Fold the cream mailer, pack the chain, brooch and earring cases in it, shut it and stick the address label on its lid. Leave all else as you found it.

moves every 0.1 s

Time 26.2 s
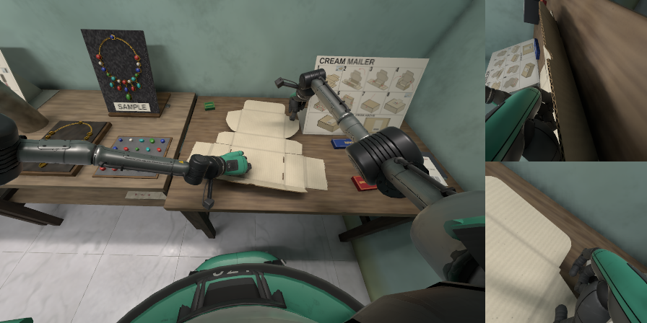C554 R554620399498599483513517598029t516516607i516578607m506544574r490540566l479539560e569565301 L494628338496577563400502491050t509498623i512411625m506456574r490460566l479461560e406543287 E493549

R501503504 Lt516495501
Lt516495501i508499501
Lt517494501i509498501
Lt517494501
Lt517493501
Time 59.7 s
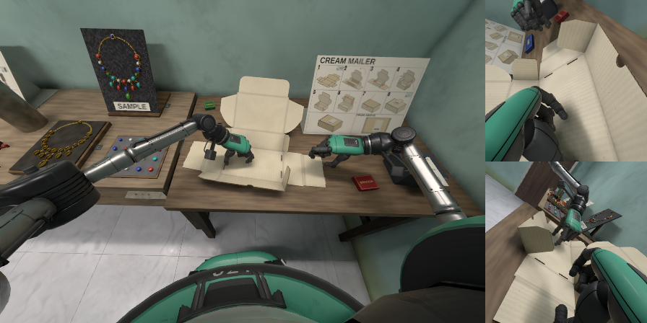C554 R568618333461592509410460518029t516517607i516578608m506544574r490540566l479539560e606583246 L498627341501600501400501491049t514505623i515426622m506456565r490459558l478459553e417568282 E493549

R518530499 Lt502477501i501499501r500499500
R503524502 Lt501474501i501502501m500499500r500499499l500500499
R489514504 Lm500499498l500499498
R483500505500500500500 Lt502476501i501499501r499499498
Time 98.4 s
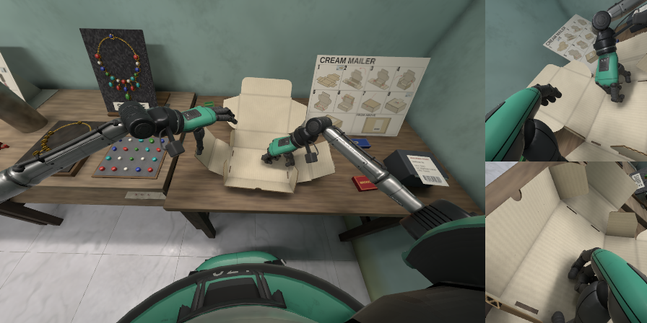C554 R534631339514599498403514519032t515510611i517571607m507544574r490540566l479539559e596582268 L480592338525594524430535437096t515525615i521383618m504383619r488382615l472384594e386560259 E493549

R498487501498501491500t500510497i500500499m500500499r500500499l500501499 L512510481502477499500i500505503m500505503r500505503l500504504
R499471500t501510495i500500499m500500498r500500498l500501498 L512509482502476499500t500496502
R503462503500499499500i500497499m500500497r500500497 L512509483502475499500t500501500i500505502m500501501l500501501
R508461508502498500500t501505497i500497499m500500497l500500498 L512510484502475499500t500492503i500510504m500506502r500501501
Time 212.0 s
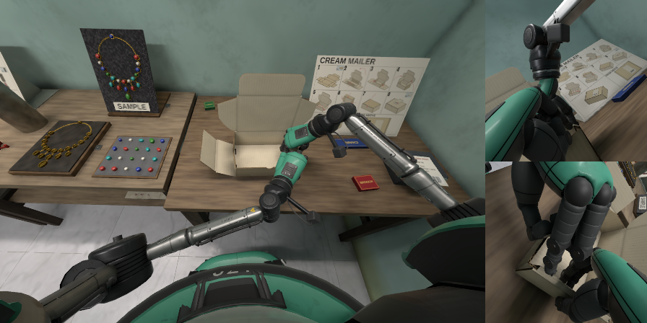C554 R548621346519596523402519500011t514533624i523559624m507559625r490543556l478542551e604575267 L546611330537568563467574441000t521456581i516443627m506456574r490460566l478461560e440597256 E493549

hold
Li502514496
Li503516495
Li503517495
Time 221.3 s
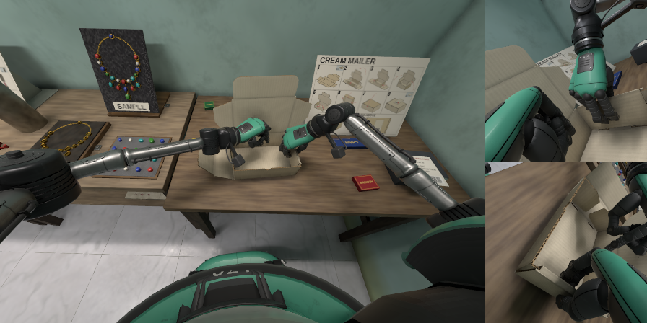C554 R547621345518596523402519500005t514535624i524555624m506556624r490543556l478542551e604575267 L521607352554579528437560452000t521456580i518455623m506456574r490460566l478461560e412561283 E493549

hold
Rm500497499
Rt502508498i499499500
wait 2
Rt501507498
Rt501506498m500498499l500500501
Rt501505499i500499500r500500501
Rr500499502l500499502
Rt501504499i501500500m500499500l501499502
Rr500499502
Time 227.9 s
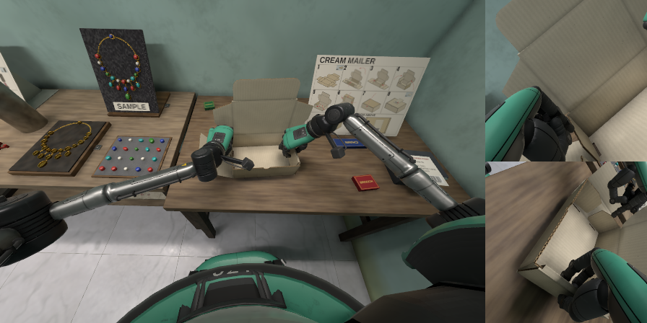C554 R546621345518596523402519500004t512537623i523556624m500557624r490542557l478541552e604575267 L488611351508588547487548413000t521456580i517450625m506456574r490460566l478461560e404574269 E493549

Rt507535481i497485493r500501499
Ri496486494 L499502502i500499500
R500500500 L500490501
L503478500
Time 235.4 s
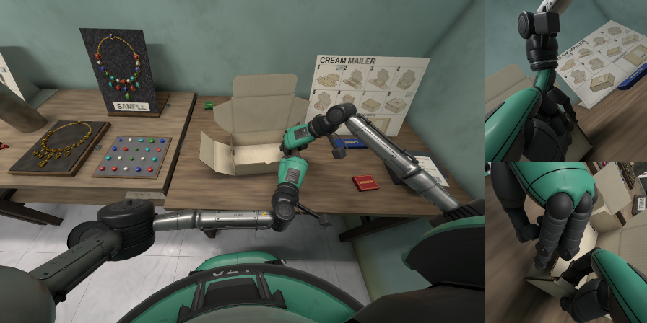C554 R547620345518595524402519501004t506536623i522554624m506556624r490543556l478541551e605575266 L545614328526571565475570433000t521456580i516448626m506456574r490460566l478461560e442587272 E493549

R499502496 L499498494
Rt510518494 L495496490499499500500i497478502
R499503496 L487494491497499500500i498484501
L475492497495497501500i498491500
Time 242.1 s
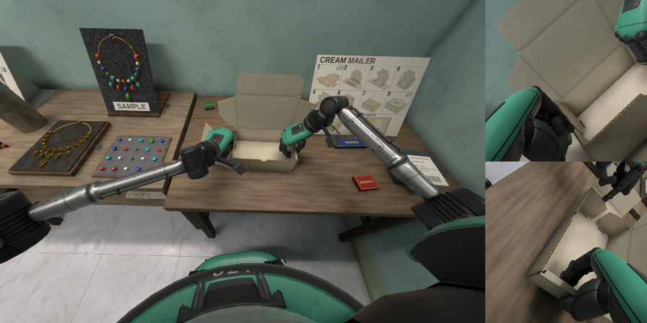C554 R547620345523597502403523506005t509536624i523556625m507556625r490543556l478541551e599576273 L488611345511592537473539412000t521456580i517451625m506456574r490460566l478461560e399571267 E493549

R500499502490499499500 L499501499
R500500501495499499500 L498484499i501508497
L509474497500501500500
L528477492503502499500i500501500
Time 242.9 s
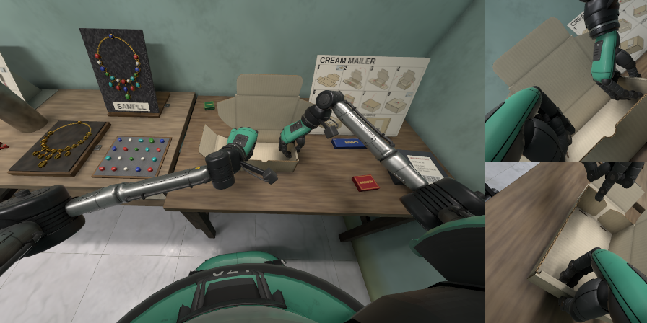C554 R547620345525597494403525503005t509535624i524555624m507555625r490543556l478541551e596575277 L506602338515589543471546416000t521456580i517453624m506456574r490460566l478461560e411576273 E493549

L553502483509503496500e540519504
L554502487509503496500e543516504
L555502494509503497500e545512504
L554502502508502497500e547507505
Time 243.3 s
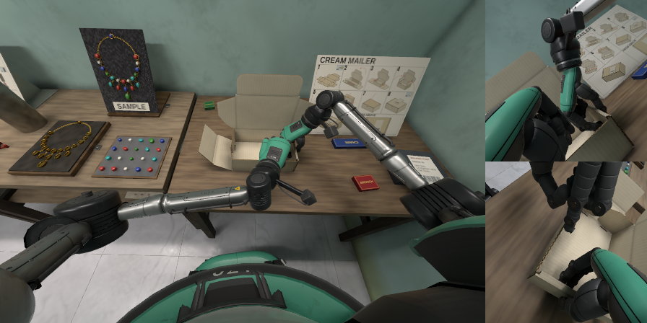C554 R547620345525597494403525503005t509535624i524555624m507555625r490543556l478541551e596575277 L533603332522581555470559425000t521456580i517452624m506456574r490460566l478461560e430583274 E493549

R500500500 L542502505505502498500
L520501503
Rt501513496i499495498m499496498
L498500501500500499500
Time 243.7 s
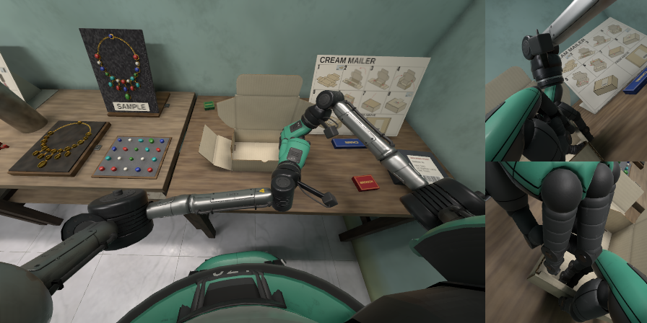C554 R547620345525597494403525503005t509535624i524555624m507555624r490543556l478541551e596575277 L544603334524578558470563428000t521456580i517452624m506456574r490460566l478461560e440583275 E493549

hold
hold
hold
hold
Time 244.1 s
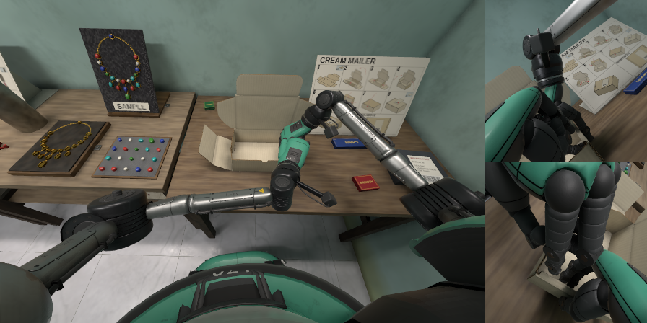C554 R547620345525597494403525503005t509535624i524555624m506556624r490543556l478541551e596575277 L544603334525578558470563428000t521456580i517452624m506456574r490460566l478461560e439583275 E493549

R500499499
hold
hold
hold
R500501500 L502506501
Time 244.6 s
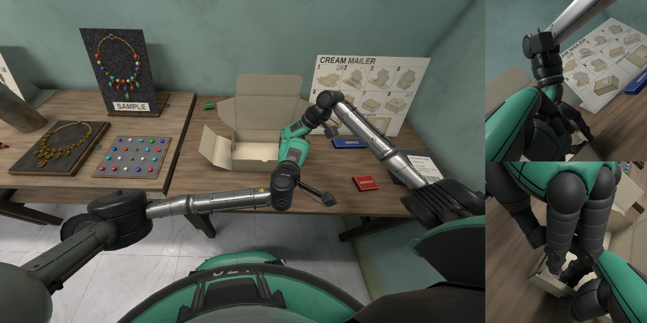C554 R547620344525597494403525503005t509535624i524555624m506556624r490543556l478541551e596575277 L544603334525578558470563428000t521456580i517452624m506456574r490460566l478461560e440583275 E493549

R500502500 L503511503
L503512502
L501510500
L500509498
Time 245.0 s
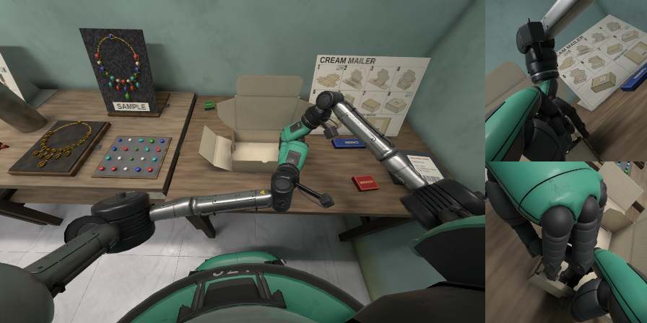C554 R547621344525597494403525503005t509535624i524555624m506556624r490543556l478541551e596575277 L545608335525578558470563428000t521456580i517452624m506456574r490460566l478461560e441585274 E493549

L500508498
L500508499
L500510499
L500510500
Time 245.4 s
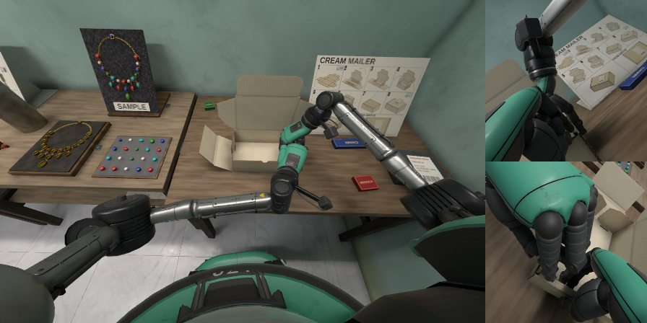C554 R547621345525597494403525503005t508535624i524555624m506555624r490543556l478541551e596576277 L545610334525577559471564429000t521456580i517449626m506456574r490460566l478461560e441586274 E493549

Li501504499
Li501505498
Li501506498
Li501505498
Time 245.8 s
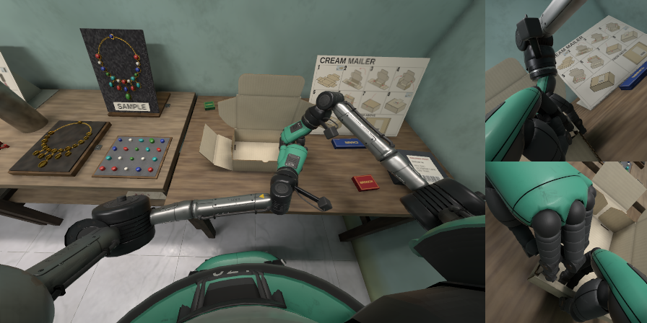C554 R547621345525597494403525503005t508535624i524555624m506555624r490543556l478541551e596576277 L545610334525577559471564429000t521456580i516448626m506456574r490460566l478461560e441586273 E493549

Li501505499
L500509502i501506498
R499501500 L499511502i501507498
R499502500 L498514502e500499501
L498516502i501508498
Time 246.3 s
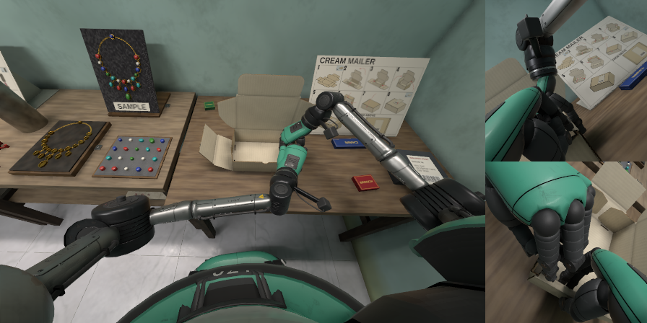C554 R547621345525597494403525503005t508535624i524555624m506555624r490543556l478541551e596576277 L545610334526576559471565429000t521456580i516447626m506456574r490460566l478461560e441586274 E493549

L498517503i502511497
L498517503
Li502513496
Li502513496
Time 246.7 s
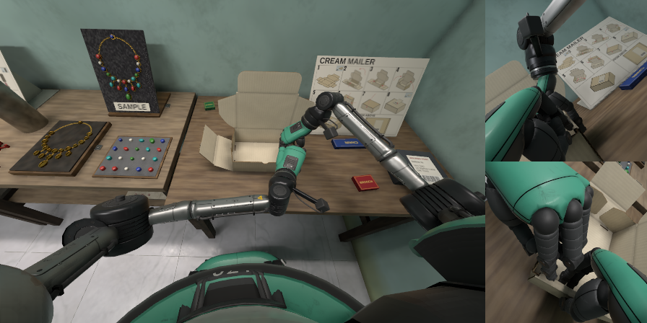C554 R547621345525597494403525503005t508535624i524555624m506556624r490543556l478541551e596576277 L544611334526576560471565430000t521456580i516446626m506456574r490460566l478461560e440586274 E493549

Li502514495
Li503515495
Li503516494
R500501501 Li503517494
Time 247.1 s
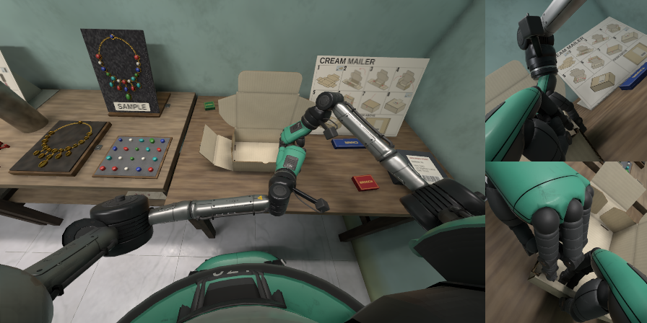C554 R547621345525597494403525503005t508535624i524555624m506556624r490543556l478541551e596576277 L544611334526576560471565430000t521456580i517446626m506456574r490460566l478461560e440586274 E493549

R500497500500500501500t502512496i499497499m500497499 L500515503i502518493
R500493499500500502500t503511497 L500514503i502519493
R501490500500500506500t503510497i499497499m500497499 L499512503i504519493
R501489501500500511500 L499511502i501520492
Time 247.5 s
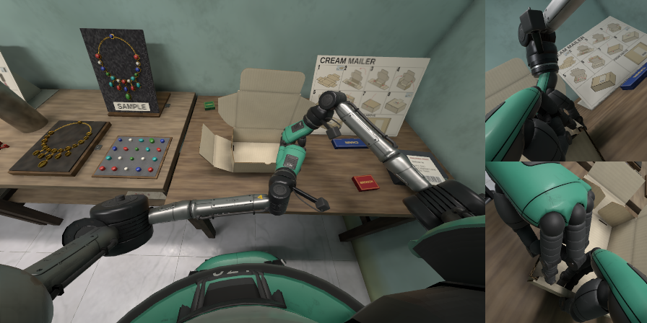C554 R547619344521598494402521504006t508536624i523555624m507558626r490543556l478541551e597575276 L544610334526576560471565430000t521456580i521448626m506456574r490460566l478461560e440585274 E493549

R503492501500500513500t503508498i499498499m499494497 L499511501i499519492
R505495501500500514500t502506499i499496499 Li504518492
R505497502500500515500
R504497502500500514500 L499510500
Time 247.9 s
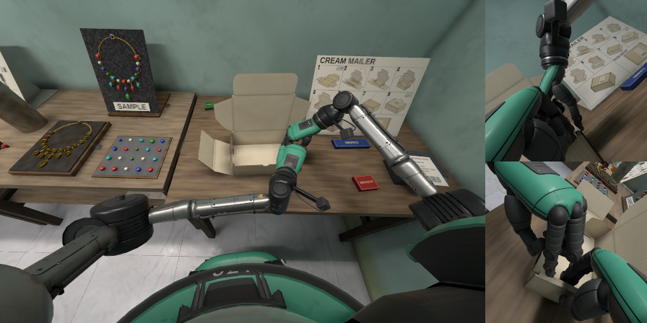C554 R547618344500600494400501503005t509537624i523557625m506558626r490543556l478541551e599577272 L544610335526576559471565430000t521456580i517451625m506456574r490460566l478461560e440585274 E493549

R503498501500500508500 L498498497499500501500i504518492
L494485495500500500500
L478481497497497500500i503514493e480495502
R500500500500500500500t502506498m500495498 L460483502492495501500i499497501e470492503
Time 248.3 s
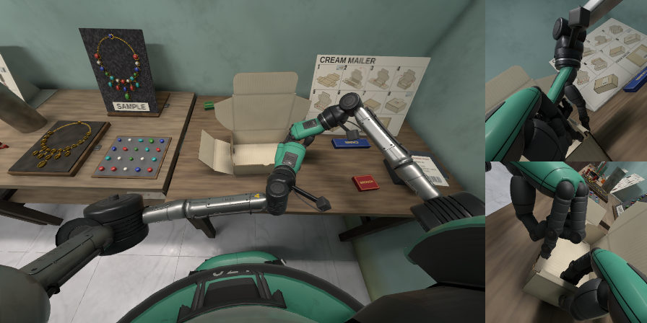C554 R547617344493600494400493503005t510537624i523556625m506557625r490543556l478541551e599577271 L540605333525577559472564428000t521457581i519463620m506456574r490460566l478461560e436585274 E493549

L451489509487493503500i499493503e468490502
L449490516485491504500e472488503
L450491521483489505500i499496502e478486506
L451493523481488505500i499496502e482485507
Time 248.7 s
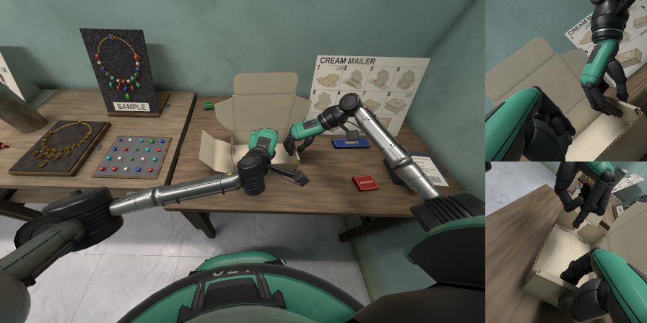C554 R547617344493600494400493503005t510536624i523555625m507557625r490543556l478541551e599577271 L521602337516587546478549416000t521456580i518456623m506456574r490460566l478461560e424580275 E493549

L451492524480488505500e485484508
L451491523480488505500e487483508
L450493520480488505500e488484508
L453493515482489504500
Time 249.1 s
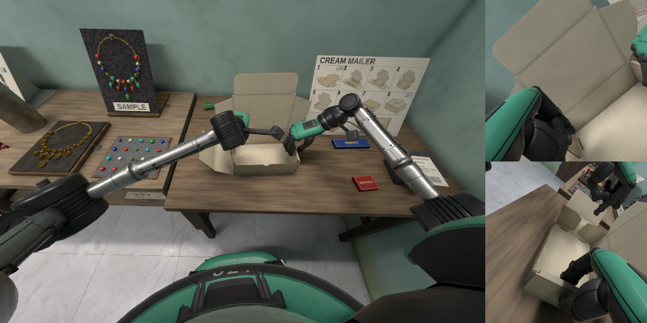C554 R547617344493600494400493503005t510536624i523555625m507557625r490543556l478541551e599577271 L500599346504598521492521403000t521456580i517454624m506456574r490460566l478461560e418573278 E493549

L470496509489493503500
L489498503496498501500
hold
hold
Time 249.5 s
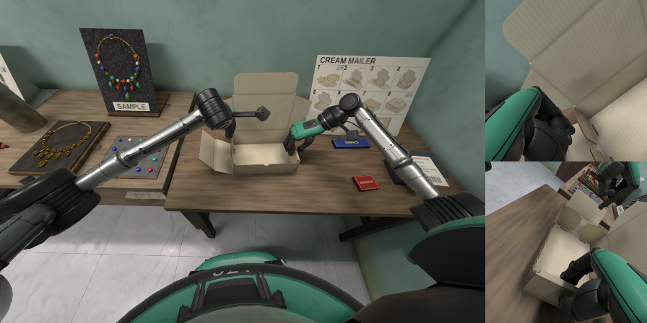C554 R547617344493600494400493503005t510536624i523555625m507557625r490543556l478541551e599577271 L489597348501600507499507400000t521456580i517454624m506456574r490460566l478461560e416571279 E493549

Li500498501
Lt500499507i499490503
Lt498507527i497472505
Lt496530541i498455501
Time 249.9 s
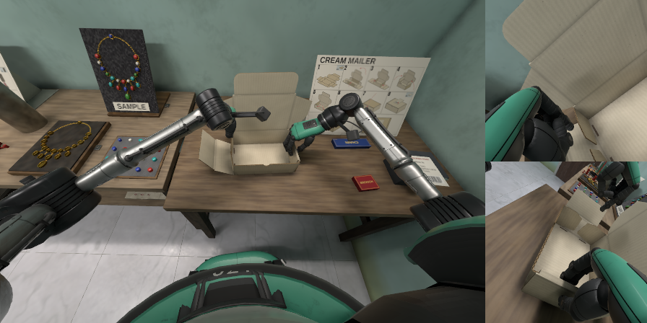C554 R547617344493600494400493503005t510536624i523555625m507557625r490543556l478541551e599577271 L489597348500600507499507400000t521455586i517446626m506456574r490460566l478461560e416571279 E493549

Ri500498499 Lt495553533i499455497
Lt496546515i500468495l501500500
Lt498526500
Lt499510498
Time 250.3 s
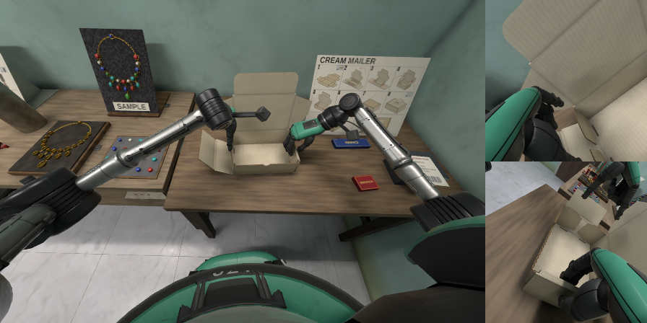C554 R547617344493600494400493503005t510536624i523556625m507557625r490543556l478541551e599577271 L489597348500600507499507400067t515508624i515396624m506456574r490460566l479461560e416571279 E493549

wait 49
Ri500499500
hold
hold
hold
Rt502508498i500497499m499495498
hold
hold
hold
hold
hold
hold
hold
hold
hold
hold
hold
hold
hold
hold
L500503499498499500500t500491501i500510502
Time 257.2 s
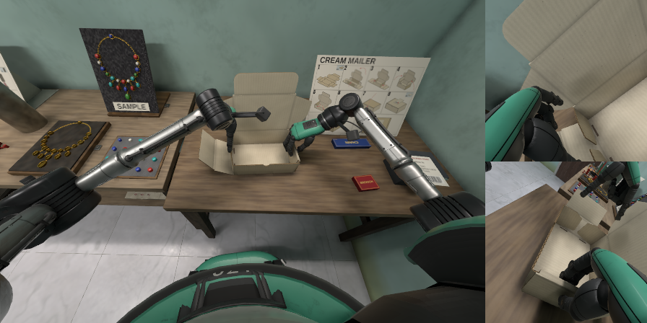C554 R547617344493600494400493503005t510536624i524556625m506557625r490543556l478541551e599577271 L489597348500600507499507400072t515512623i515394624m506456574r490460566l479461560e416571279 E493549

L500508498497497501500t500486501
L500510498497497501500t500493501i500508501
L500510497497497500500t500495500i500505500
L500510497497497500500t500497500i500505500
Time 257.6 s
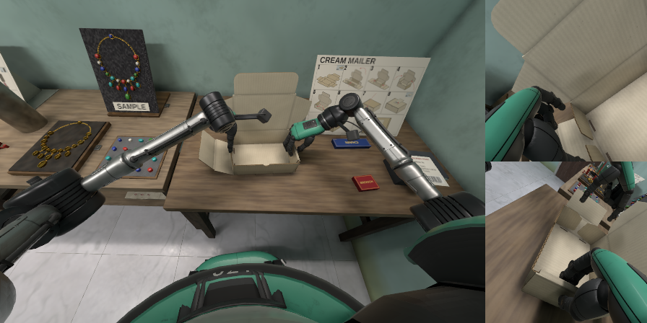C554 R547617344493600494400493503005t510536624i524556625m506557625r490543556l478541551e599577271 L489601347499600504503504400056t515501624i515405625m506456574r490460566l479461560e417572279 E493549

L500510498497497500500t500489500i500508501m500500499r500500499l500500499
L500509499t500499500i500501500m500501500r500501500l500499500
L500509499m500500501r500500501
L500510499r500500501
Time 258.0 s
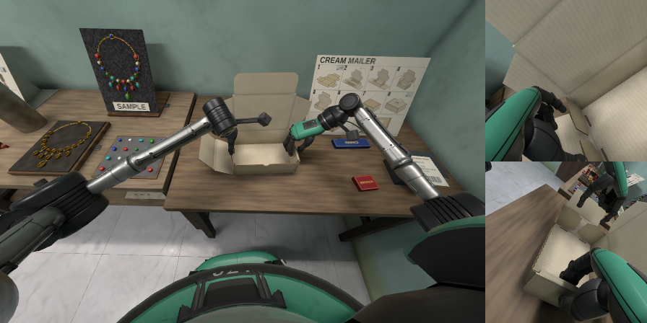C554 R547617344493600494400493503005t510536624i524556625m506557625r490543556l478541551e599577271 L489606346499600500506500400048t515496625i515410626m506457574r490460566l478461560e418574278 E493549

L499510500t500501500
L499509500l500501500
L500507500
L500504500
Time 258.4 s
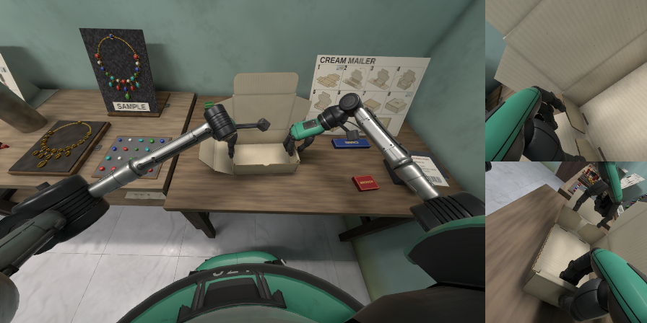C554 R547617344493600494400493503005t510536624i524556625m506557625r490543556l478541551e599577271 L489609346500600500506500400050t515498624i515409625m506456575r490460567l478461560e418575277 E493549

hold
hold
L500506500499500500500t500495500i500505500
L501508500498500500500
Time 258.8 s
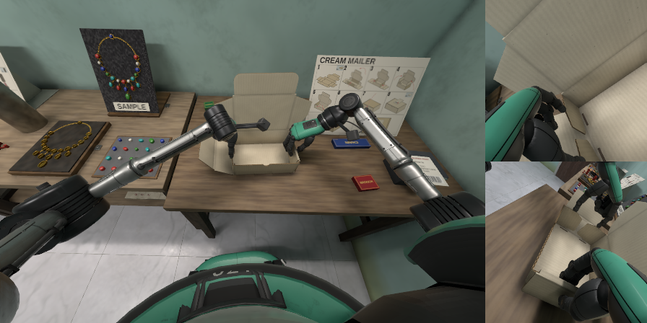C554 R547617344493600494400493503005t510536624i524556625m506557625r490543556l478541551e599577271 L489609347500600500506500400048t514497624i515411625m506456575r490460567l478461560e418575278 E493549

L501510500i500505500
L500511500t501495500i501505500
L499512499t501495500i500503500
L499513499t501499500
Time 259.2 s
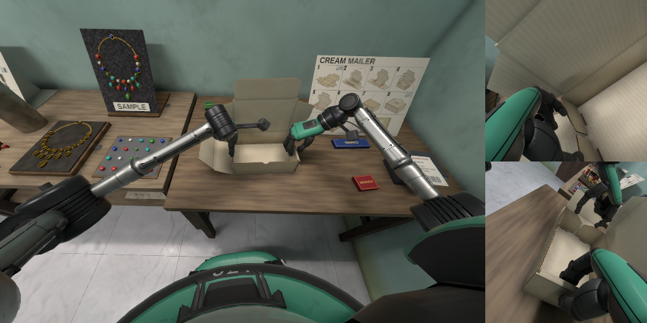C554 R547617344493600494400493503005t510536624i524556625m506557625r490543556l478541551e599577271 L489610347500600500506500400040t514492624i515418625m506456575r490460567l478461560e419575278 E493549

Lt501486499i501514499m500500498r500500498l501499499
Lt502473497i503525496m500500497r500500497l501500497
Lt502474497m500500497r500500497l501500497
L498512500t502481498i501506499m500500497r500500497l501500497
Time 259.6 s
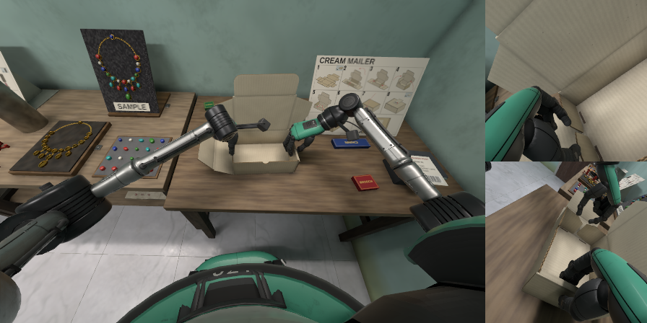C554 R547617344493600494400493503005t510536624i524556625m506557625r490543556l478541551e599577272 L490610347500600498506498400019t514482623i517439622m506456572r490460564l479461557e419575278 E493549

Lt501507501i498478503m500500502r500500502l500500502
Lt501516502m500500502r500500502l500500502
Lt500518502m500500502r500500502
Lt500518502m500500502r500500501l500500501
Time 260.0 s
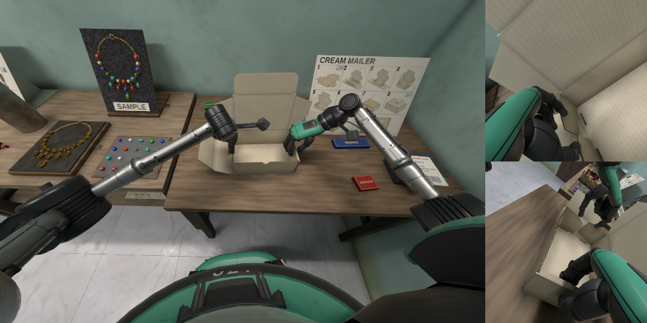C554 R547617344493600494400493503005t510536624i524556625m506557625r490543556l478541551e599577271 L489611347500600499506499400027t516479623i515419625m506456573r490460565l479461558e419575278 E493549

Lt499519501
Lt499520501
R500500500 L500500500500500500500t499522501
Lt499523500
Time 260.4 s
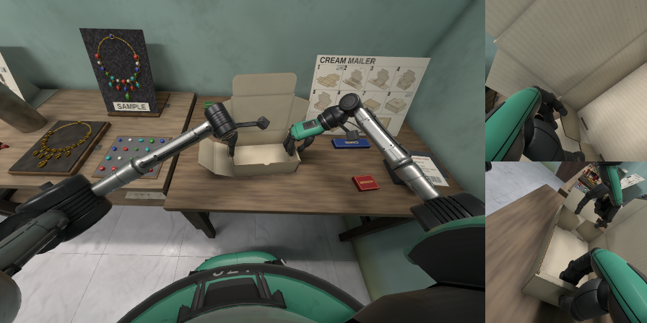C554 R547617344493600494400493503005t510536624i524555625m506557625r490543556l478541551e599577271 L489610347501600498506498400040t516492625i515418625m506456575r490460566l479461559e419575278 E493549

Lt499512499
Lt500504500
Lt500499500
Lt501495500
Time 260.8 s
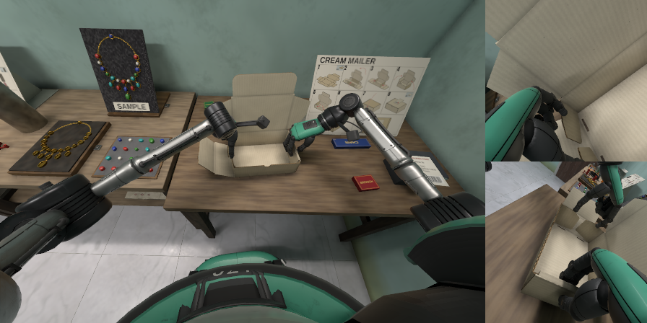C554 R547617344493600494400493503005t510536624i524555625m506557625r490543556l478541551e599577271 L489610348501600498506498400050t514502624i515418625m506456575r490460566l479461559e419575278 E493549

Lt501493500
Lt501491501
Lt501490501
R500500501 L500504499t501489500
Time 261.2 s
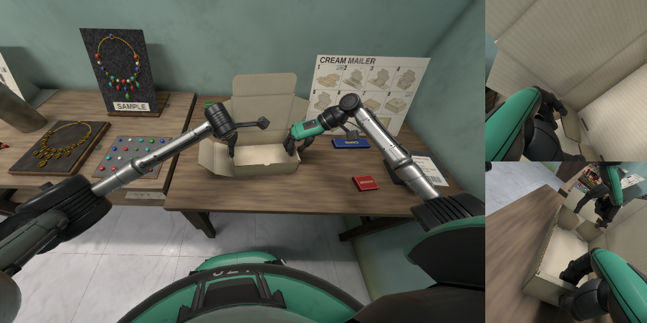C554 R547617344493600494400493503005t510536624i524555625m506557625r490543556l478541551e599577271 L489610347501600498506498400043t515495624i515418625m506456575r490460566l479461559e419575278 E493549

R499500501 L500509497t501490500
R499500501 L499512496501500501500t500491500
L499512497t501492500
Lt501492500
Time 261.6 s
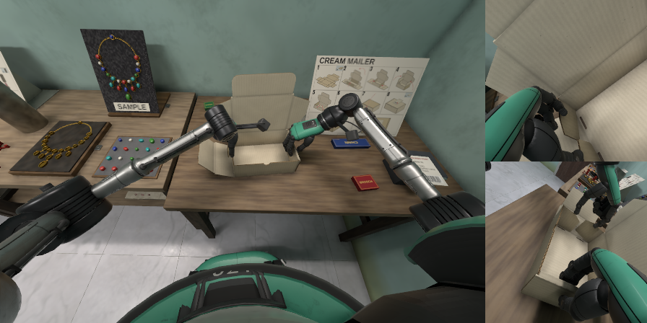C554 R547617345493600494400493503005t510536624i524555625m506557625r490543556l478541551e599577272 L490611347501600498506498400038t515489624i515418625m506456575r490460566l479461559e419576278 E493549

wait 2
L498512500
Lt501493501
R499500503
hold
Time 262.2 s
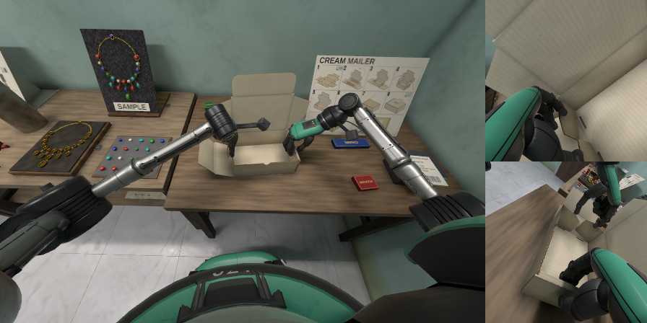C554 R547617345493600494400493503005t510536624i524555625m506557625r490543556l478541551e599577272 L490610347501600498506498400037t515489624i515418625m506456575r490460566l479461559e419576278 E493549

hold
R499501502 L499509500508500502500t501495500i500498500
L499506499513499502500t501496500
L498504497515498502500t501496500
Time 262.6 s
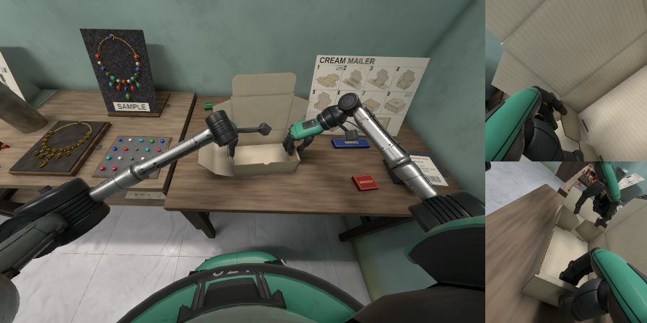C554 R547617345493600494400493503005t510536624i524555625m506557625r490543556l478541551e599577272 L490610347500600505506505400039t515490624i515416625m506456575r490460566l479461559e418576277 E493549

L498503497514496502500
L497505498510492502500t501497501
L496506500505489502500
L496508501501490501500
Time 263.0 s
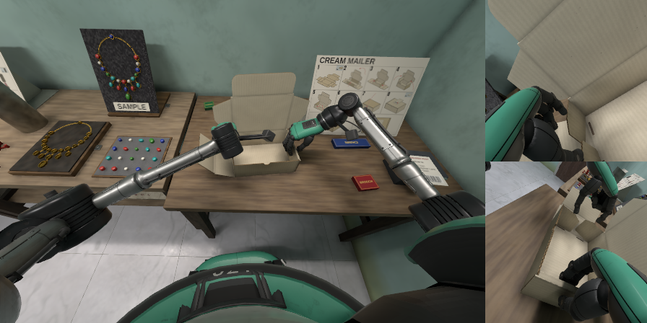C554 R547617345493600494400493503005t510536624i524555625m506557625r490543556l478541551e599577272 L489608346496598517518518403037t515489625i515416625m506456575r490460566l479461559e419578275 E493549

L496509501498491500500t501499500
L496509502496494500500
L497509503495498499500t501501500
L498510503495500499500t501502500e500498502
